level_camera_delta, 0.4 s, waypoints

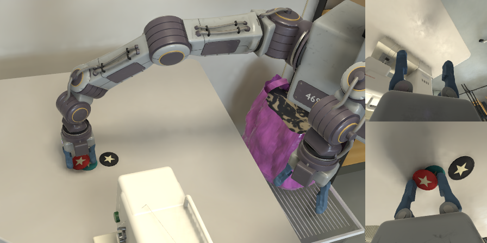R -136 906 837, 8 100 3, 93 -9 36, 41. L 301 647 566, 0 100 0, 77 0 -64, 72. Base. Camera 925, 9 66 74, 99 -13 0

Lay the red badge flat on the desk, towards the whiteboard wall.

R466501487500500500499 L500500500 B500500500
